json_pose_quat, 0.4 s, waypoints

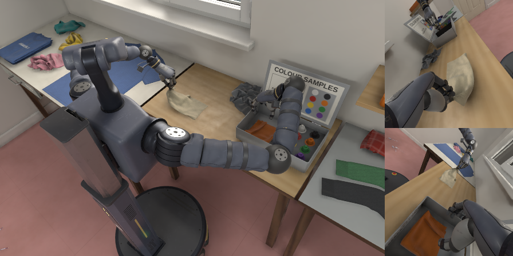R 533 -311 128, 0 0 -100, 5 100 0, 59, tips 15 10 125, 24 84 126, 6 84 125, -10 40 66, -21 39 59. L 499 223 76, 0 -1 -100, -29 96 -1, 0, tips 16 -51 120, 24 -54 125, 5 -46 120, -10 -43 56, -22 -42 51. Base. Camera -259 -649 1006, 47 47 -75, 61 -79 -11
{"right": {"position": [0.533, -0.311, 0.128], "rotation": [0.000, 0.023, 1.000, -0.002], "gripper": 0.059, "thumb": [0.015, 0.010, 0.125], "index": [0.024, 0.084, 0.126], "middle": [0.006, 0.084, 0.125], "ring": [-0.010, 0.040, 0.066], "little": [-0.021, 0.039, 0.059]}, "left": {"position": [0.499, 0.223, 0.076], "rotation": [0.002, 0.145, -0.989, 0.004], "gripper": 0.000, "thumb": [0.016, -0.051, 0.120], "index": [0.024, -0.054, 0.125], "middle": [0.005, -0.046, 0.120], "ring": [-0.010, -0.043, 0.056], "little": [-0.022, -0.042, 0.051]}, "base": [0.000, 0.000, 0.000]}

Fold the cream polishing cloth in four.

{"right": {"index": [0.024, 0.083, 0.126], "middle": [0.006, 0.084, 0.126]}, "left": {"position": [0.499, 0.225, 0.074], "rotation": [0.001, 0.140, -0.990, -0.001], "thumb": [0.019, -0.065, 0.112], "index": [0.021, -0.041, 0.119], "middle": [0.005, -0.044, 0.119], "ring": [-0.010, -0.042, 0.056], "little": [-0.021, -0.041, 0.052]}, "base": [0.000, 0.000, -0.001]}
